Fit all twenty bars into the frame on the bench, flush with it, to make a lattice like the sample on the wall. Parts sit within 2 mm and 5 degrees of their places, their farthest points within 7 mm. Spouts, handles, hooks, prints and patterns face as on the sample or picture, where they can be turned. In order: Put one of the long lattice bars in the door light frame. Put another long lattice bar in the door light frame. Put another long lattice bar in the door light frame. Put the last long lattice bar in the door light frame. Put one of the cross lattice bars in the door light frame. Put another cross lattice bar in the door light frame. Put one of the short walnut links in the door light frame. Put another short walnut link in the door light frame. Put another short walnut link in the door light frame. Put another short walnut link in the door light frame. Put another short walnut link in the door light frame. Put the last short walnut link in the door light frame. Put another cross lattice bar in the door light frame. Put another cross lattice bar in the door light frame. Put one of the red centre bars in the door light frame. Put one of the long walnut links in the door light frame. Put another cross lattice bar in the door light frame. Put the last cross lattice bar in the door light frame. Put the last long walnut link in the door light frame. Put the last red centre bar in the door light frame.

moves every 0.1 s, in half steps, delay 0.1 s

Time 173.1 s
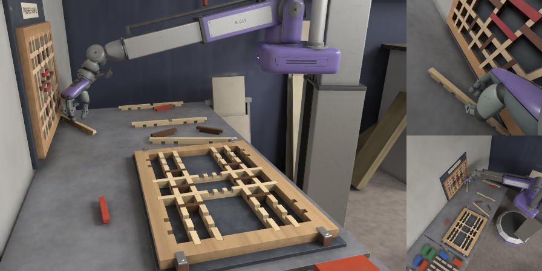C520 R391592550500600500432500427022t515529622i523566623m506566623r492531578l482532570e431536579

hold
hold
hold
R503510500
R503524500501500501500t500503500m500499500
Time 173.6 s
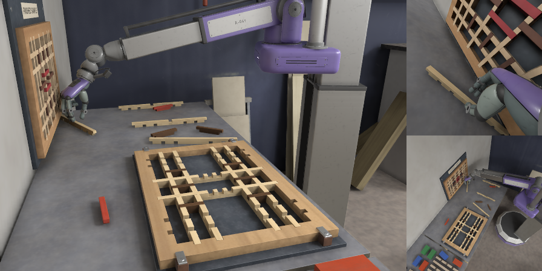C520 R390592551500600500432500426022t515529622i523566623m506566623r492531578l482532570e430536580

R503526500t500506500i500497500m500495500
R501518501
R501506501t500505500i500496500m500495500
Rt500504500i500496500m500495500
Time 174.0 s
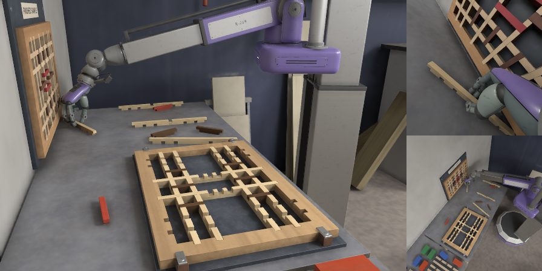C520 R390596550500600500432500426016t515532622i523565623m506563623r492531578l482532570e430540580

Rt499504500i500496500m500495500
Rt499500500i500496499m500500499
Ri500495499m500501499
Rt500506498i500499500m500497499
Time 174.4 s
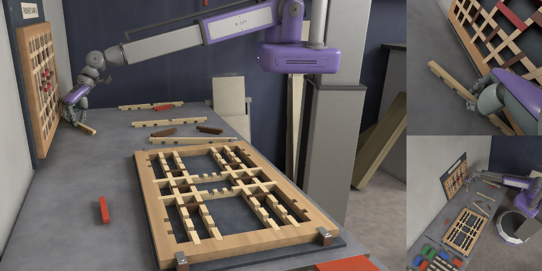C520 R390597550500600500432500426010t515535623i524560622m506559623r492531578l482532570e430541580

Rt501512496i499498500m500494499r500499497l501499498
Rt502515495i499496499m500493498r500499496l502499496
Rt501513495i499495499m499493497r500499496
Rr500499496l502499496
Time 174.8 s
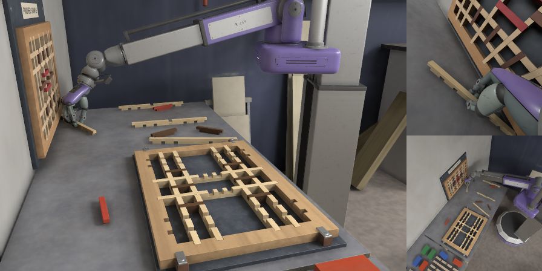C520 R390597550500600500432500426008t515536622i523560622m507559623r492531576l482532568e430541580

Rr500499496l501499496
Rm500493497r500499496l501499496
Rr500499496l501500496
R507496504t502517493i499493498m500490496r500499496l501500497
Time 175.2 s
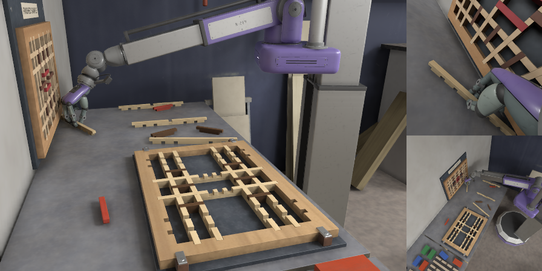C520 R390597550500600500432500426008t515536622i523560622m506558623r492529572l483530563e430541580

R521492507t502518493i499492498r500499496l501500497
R530490510t502518492m499489495r500499496
R530490510r500500496l500500498
R521480507
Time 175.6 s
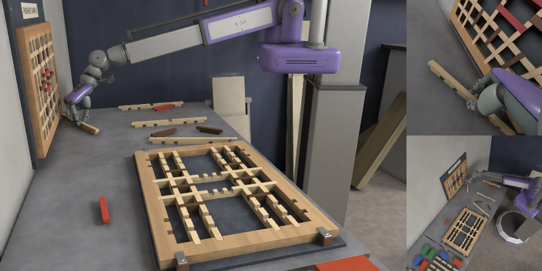C520 R393596551500600500432500426007t515537622i523559622m507558623r492528568l484530559e433540580

R513460504r499500497l500501499
R520444494500498500500r499500497
R539442477500492500500
R565452457500484500500
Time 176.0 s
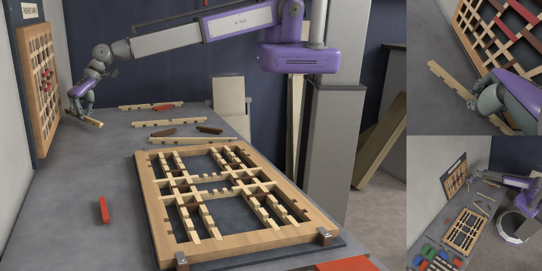C520 R396590552500600500432500426007t515537622i523559622m507558623r492528565l483531557e436534581

R582466443500478500500
R593480434499476499500
R594490433499474499500
R594494433499474499500
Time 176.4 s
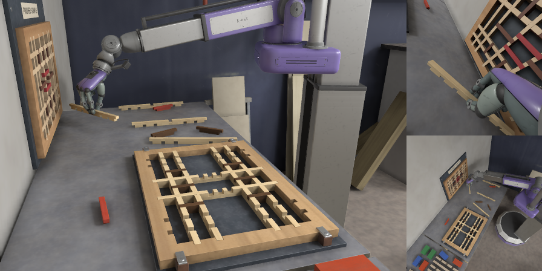C520 R408583543499600501441500419007t515537622i523559622m507558623r492528564l483531557e447528574

R594498433500474500500
R594498433500474500500
R596498431499474499500
R594498433499474499500
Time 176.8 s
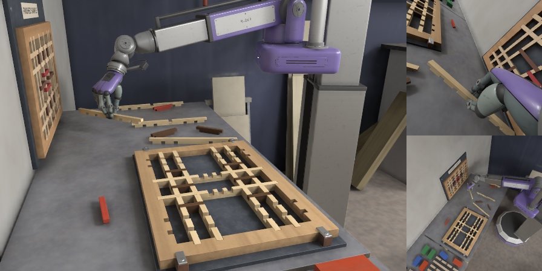C520 R429583527499600501458500409007t515537622i523559622m507558623r492528564l483531557e460528564

R594498433499472499500
R594498433500472500500
R594498433497472500500
R594498433497472500500
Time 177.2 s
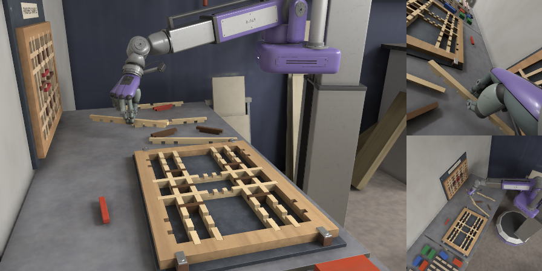C520 R448583513499600501476500403007t515537622i523559622m507558623r492528564l483531557e472527554

R594498433499472499500
R594498433499472499500t502518493m499488494
R594498433499472499500
R594498433499472499500
